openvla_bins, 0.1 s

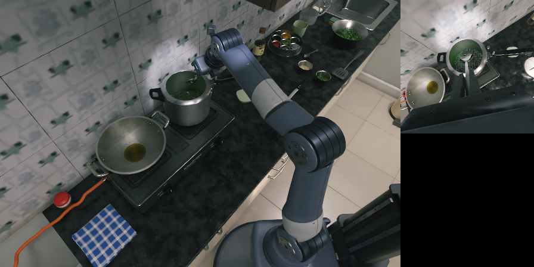R 8 -212 913, -28 10 95, 86 -41 30, 13. Camera 1873, 0 -58 -82

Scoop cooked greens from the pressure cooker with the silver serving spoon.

126 135 141 124 130 127 12
